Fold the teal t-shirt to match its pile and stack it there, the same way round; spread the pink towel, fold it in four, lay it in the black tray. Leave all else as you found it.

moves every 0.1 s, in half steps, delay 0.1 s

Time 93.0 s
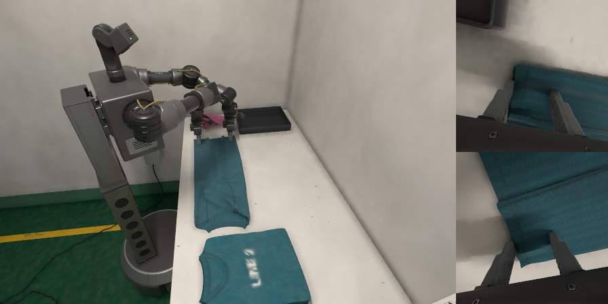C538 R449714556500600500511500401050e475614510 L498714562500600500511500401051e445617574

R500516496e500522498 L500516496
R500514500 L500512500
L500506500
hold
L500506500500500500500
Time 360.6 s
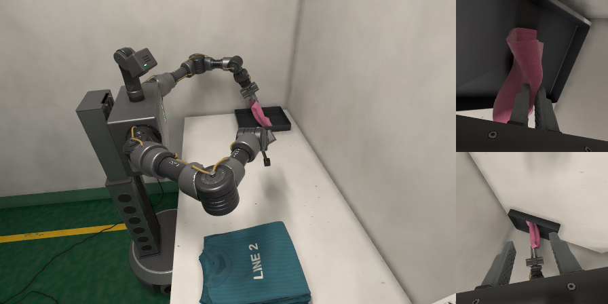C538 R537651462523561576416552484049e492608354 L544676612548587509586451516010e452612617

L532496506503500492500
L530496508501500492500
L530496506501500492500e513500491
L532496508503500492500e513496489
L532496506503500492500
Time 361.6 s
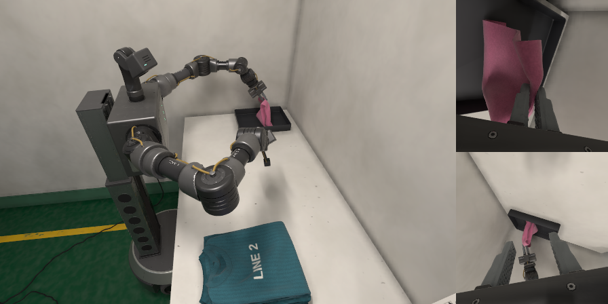C538 R537652462523561576416552484049e492608354 L559674615557581510580442515009e459613612

hold
hold
hold
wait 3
L500494500
L500488500
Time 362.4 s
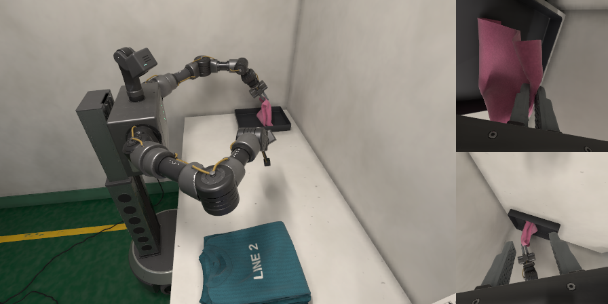C538 R537651462523561576416552484049e492608354 L560674615558581510579441514009e459613612

L502478500
L502472500500502498500
L504468500500502496500
L504466500
L504466500500502496500
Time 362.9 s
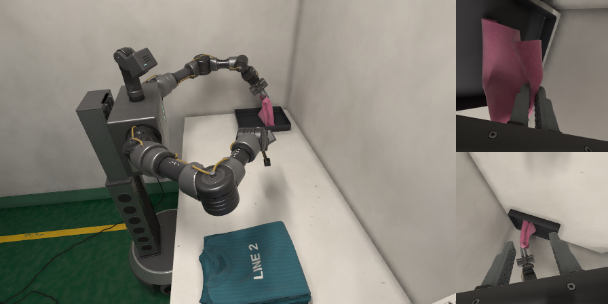C538 R537652462523561576416552484049e492608354 L561668615559580510579440514009e458610612

L506468500
L510474503502502496500
L516476501502502496500
L522482503502502494500
L526486504500502494500
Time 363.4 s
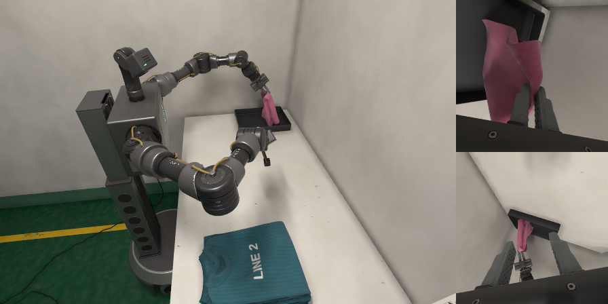C538 R537651462523561576416552484049e492608354 L563662616562578510577438512009e460608610

L530492504501502492500
L534494504501502492500
L534494504501502492500
L536492504503502492500
L534494504503502492500
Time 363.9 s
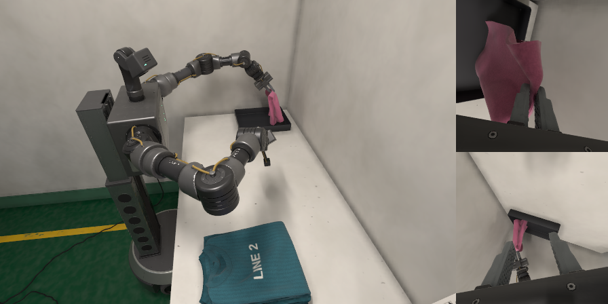C538 R537652463523561576416552484049e492608354 L571660617566575509574433511009e464609605

L536494504503504492500
L534496504501504492500
L532494504501502492500
L526494504501500492500
L518496503
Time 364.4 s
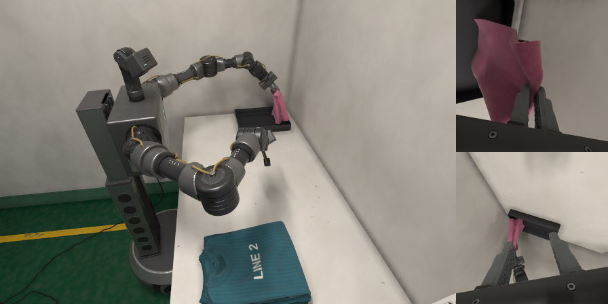C538 R537652463523561576416552484049e492608354 L580659618571570508570429508009e470611599

L508498501
hold
hold
hold
hold
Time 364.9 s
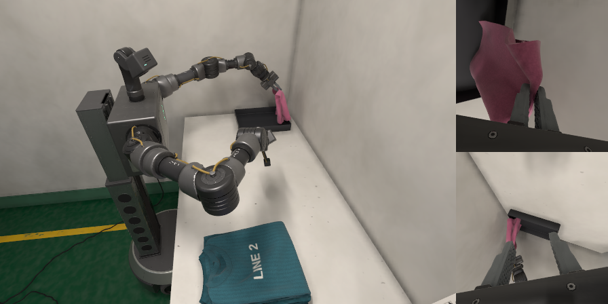C538 R537651463523561576416552484049e492608354 L581658618572569508569428508009e471611598

hold
hold
hold
hold
hold
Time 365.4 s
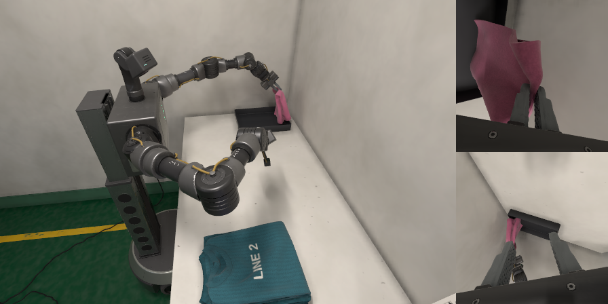C538 R537652462523561576416552484049e492608354 L581658618572569508569428508009e471611598

hold
hold
hold
hold
hold
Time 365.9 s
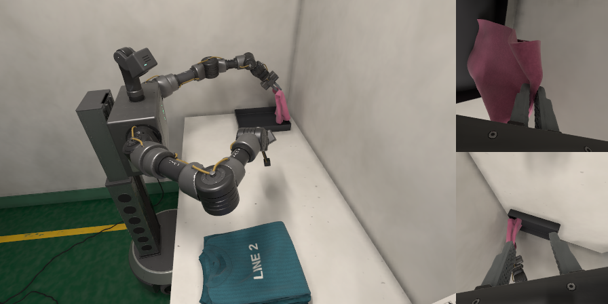C538 R537652462523561576416552484049e492608354 L581658618572569508569428508009e471611598

hold
hold
hold
hold
hold
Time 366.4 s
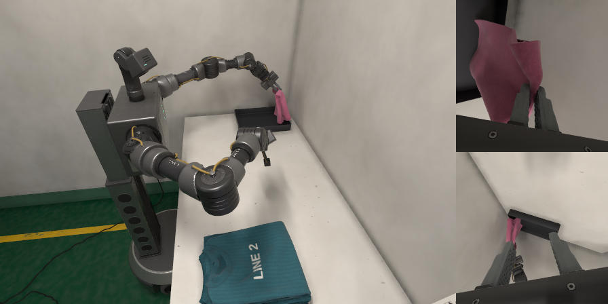C538 R537652462523561576416552484049e492608354 L581658618572569508569428508009e471611598

hold
hold
hold
hold
hold
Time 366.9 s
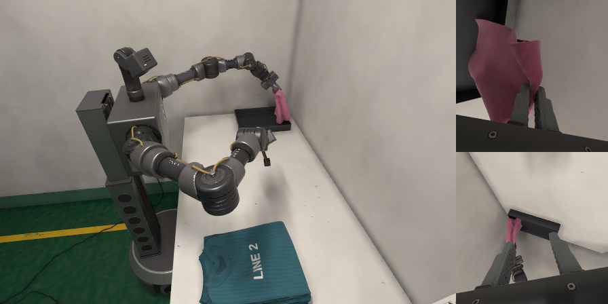C538 R537652462523561576416552484049e492608354 L581658618572569508569428508009e471611598

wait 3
L498504500
L494508500
L486516499500502500500
L480522499
L474522498
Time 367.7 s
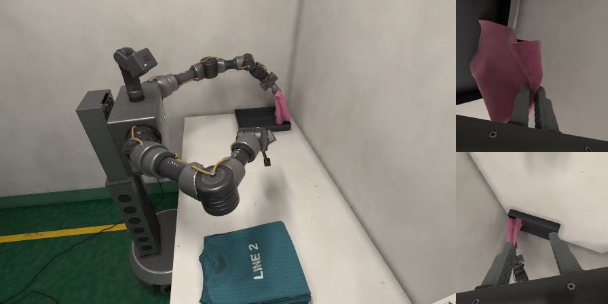C538 R537652462523561576416552484049e492608354 L579661618571570508569428508009e468612602

L470518496500500502500
L468512496500500504500
L464510496500500504500
L464508496500500504500
L462508495500500504500e474492526
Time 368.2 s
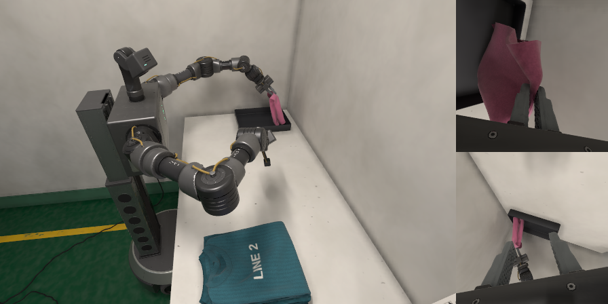C538 R537652462523561576416552484049e492608354 L571665617570571508571430508009e461614610

L464510496498500506500
L464510496498502506500
L466512496499502508500
L466514496499500508500
L466516496499500508500
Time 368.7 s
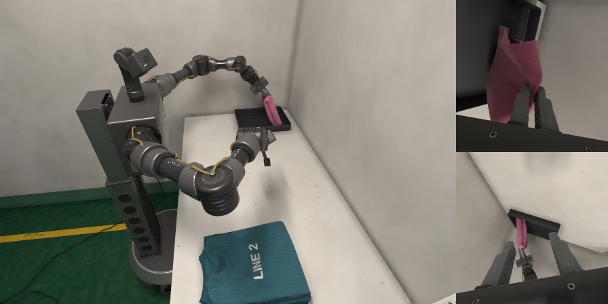C538 R537651463523561576416552484049e492608354 L563668616566575507574434508009e455613615

L468518498499500508500
L468518498499500510500
L468520496497500510500
L470522496497500510500
L472522496499500510500
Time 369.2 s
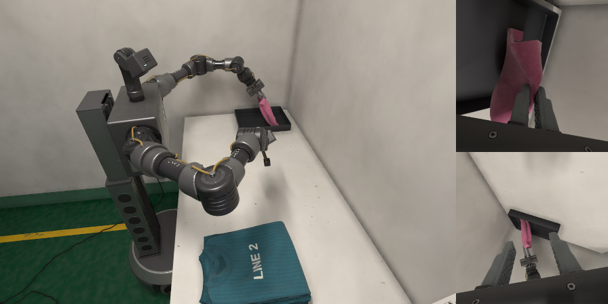C538 R537652462523561576416552484049e492608354 L556672615561579507578439509009e453613617

L478518497
L484512497500500506500
L492506499
hold
hold
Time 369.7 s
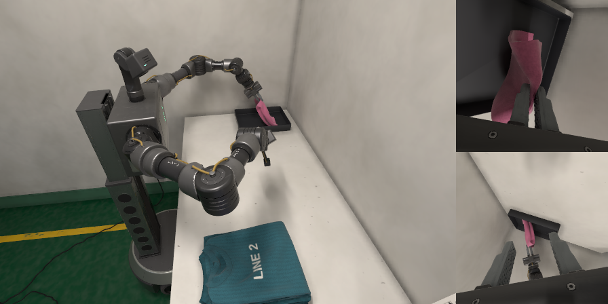C538 R537651463523561576416552484049e492608354 L552675615557582506581442509009e451614618

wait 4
L496504500
L490510497500500502500
L484518497500500504500
L478522497500500506500
L474526498500498506500
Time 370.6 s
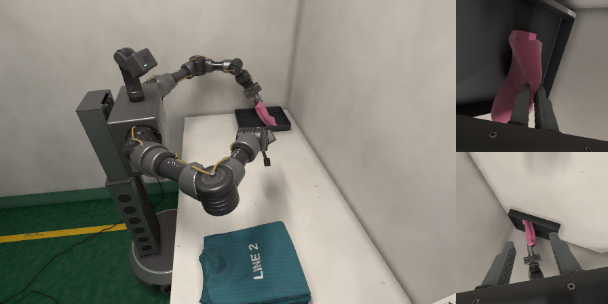C538 R537651463523561576416552484049e492608354 L550678614556583506582444509009e450615619

L472528498500498506500
L472532496500498506500
L472532496499500508500
L472532496499500508500
L474532496498500506500
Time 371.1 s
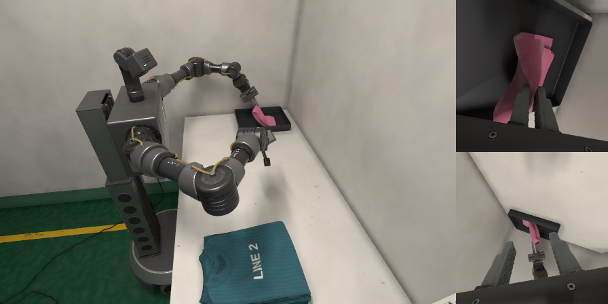C538 R537651463523561576416552484049e492608354 L543685614552585507585448510009e447618621

L474534496498498506500e494508506
L474534496497498508500e496508504
L476534496499498508500e498508502
L476534496499498508500e498512502
L476534496499498508500e496508502
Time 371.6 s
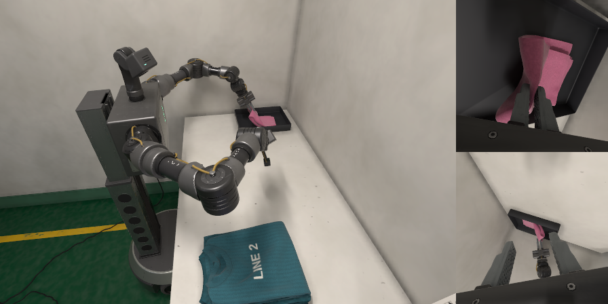C538 R537651463523561576416552484049e492608354 L537694613547588506587452512009e446620623

L476536496499498508500
L478534497499500508500
L478536497497500508500
L480536499497498508500
L480536499497498508500
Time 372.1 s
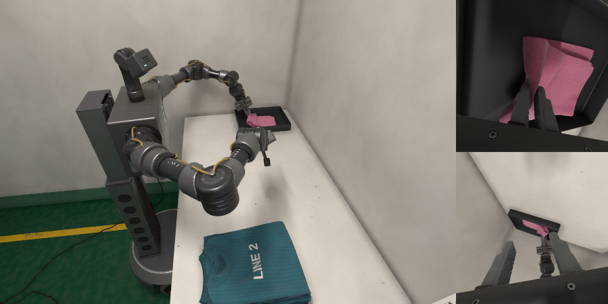C538 R537651462523561576416552484049e492608354 L531703612541591506590458513009e446624623

L482534497499498510500
L484532497499498508500
L488524499500498506500
L490518499
L496508500500500502500
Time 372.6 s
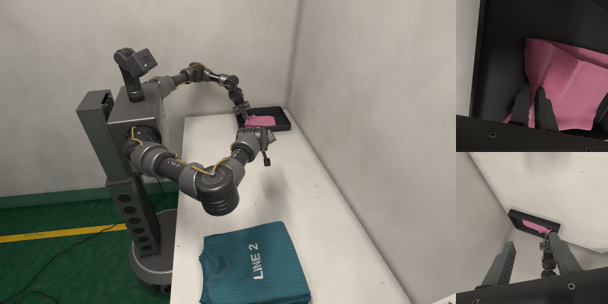C538 R537652462523561576416552484049e492608354 L528710612536593506592463515009e446627622

hold
L500500500
hold
hold
L500502500500500500510
hold
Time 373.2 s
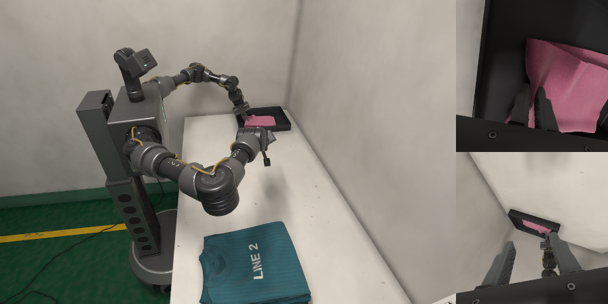C538 R537651462523561576416552484049e492608354 L527711612536593506592464515014e446627622

hold
L500498500500500500497
L500498500
hold
hold
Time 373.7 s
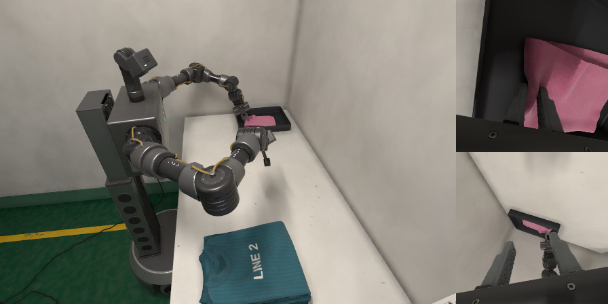C538 R537651462523561576416552484049e492608354 L527711612536593506592464515016e446627622

hold
L500500500500500500510
hold
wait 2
L500500500500500500506
hold
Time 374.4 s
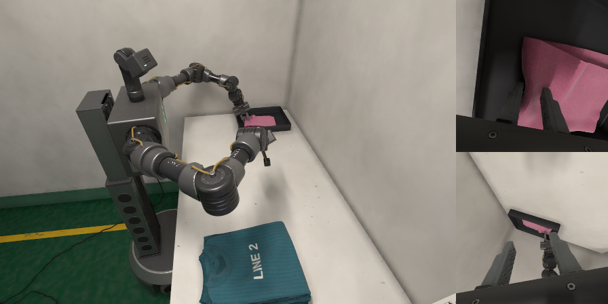C538 R537651462523561576416552484049e492608354 L527711612536593506592464515032e446627622

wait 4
L498496500
L496488500
L492474499
L488460497
L484448495500500502503
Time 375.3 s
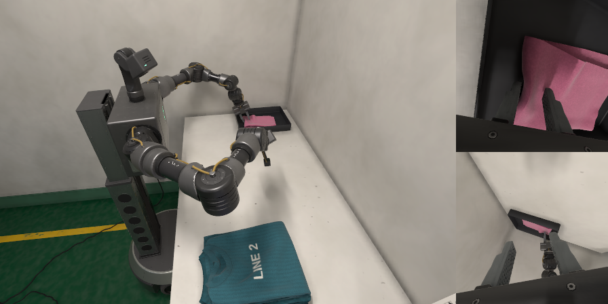C538 R537652463523561576416552484049e492608354 L526708612536593506592463515032e445625623

L482442493
L483440489500502502510
L485440483500502504500e494462502
L488442477500504506507e502462496
L488442473500504506500e504464494
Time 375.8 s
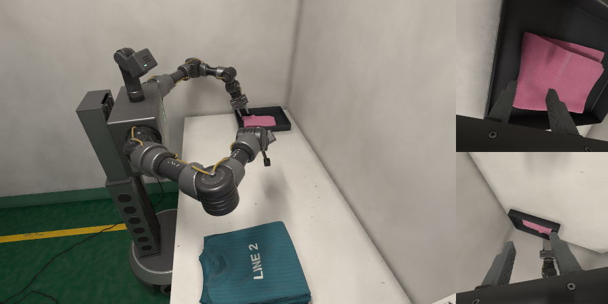C538 R537651463523561576416552484049e492608354 L522693609534594506593465514048e443616624

L488444471498504506507e502466494
L490442473498504506500e505454490
L486446471500504506506e505442486
L484448465500504506500e505434482
L483452459500502506504e505436480
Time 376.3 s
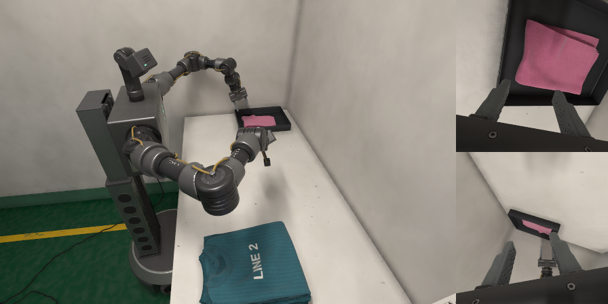C538 R537652463523561576416552484049e492608354 L519679602530595504595469511062e443604622

L481456455500500506500e505438478
L479460450500500506505e507448478
L477464450500500506500e506450476
L479462448498500506504e508452474
L479462448498500506500e506454474
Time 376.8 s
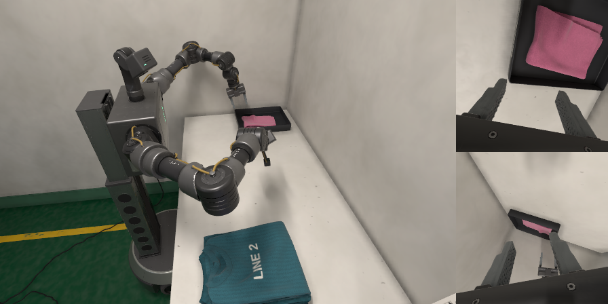C538 R537652463523561576416552484049e492608354 L514669590526596503596474511075e444591617

L479462448500502506503e508458474
L479466454500502506500e508466476
L483472461500500506500e505470480
L486480471e503474482
L493488483e501480488
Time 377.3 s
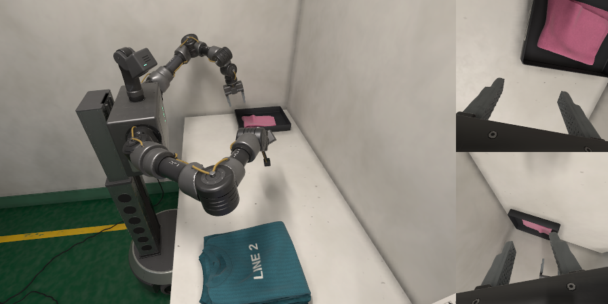C538 R537651462523561576416552484049e492608354 L510661579522598503597478511078e446582611

L496494494
L498498498498500502503
L500500500
L502500500500500500500
hold
